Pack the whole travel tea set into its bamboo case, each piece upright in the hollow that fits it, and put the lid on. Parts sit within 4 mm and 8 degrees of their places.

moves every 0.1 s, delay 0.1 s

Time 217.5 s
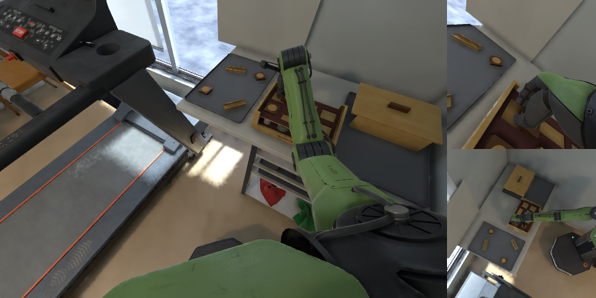C557 R561624403500600499544501590019t515530624i524564625m506564625r490540566e563605314

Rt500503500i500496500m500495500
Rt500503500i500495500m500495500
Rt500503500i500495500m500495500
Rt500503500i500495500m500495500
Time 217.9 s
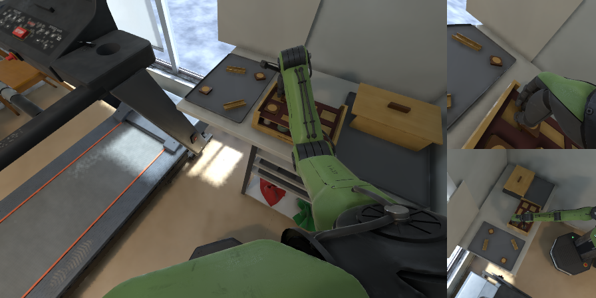C557 R561625403500600499543501590009t515534624i524558625m506558625r490540566e563605314

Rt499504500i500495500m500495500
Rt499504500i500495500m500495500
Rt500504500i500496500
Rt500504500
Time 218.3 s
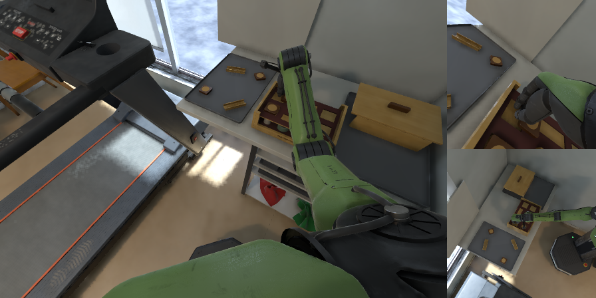C557 R561625403500600499544501590000t515539624i524552626m506552626r490540566e563605314

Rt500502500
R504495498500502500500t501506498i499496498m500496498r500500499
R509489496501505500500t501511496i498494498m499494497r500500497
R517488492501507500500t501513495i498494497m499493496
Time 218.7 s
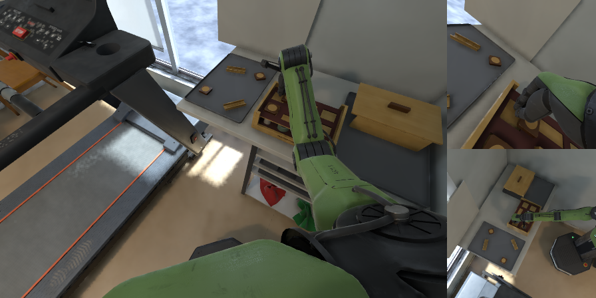C557 R563623403500600499545501589000t515541624i524550625m507550625r490540565e564605314

R523492489500509499500t501505498i499497499m500497499r500500497
R519496492500507499500t501499499i500503500m500503500r500500499
Rt500485502i501512502m500513501r500500501
R501500499t500475501i502527501m501531502r500500503
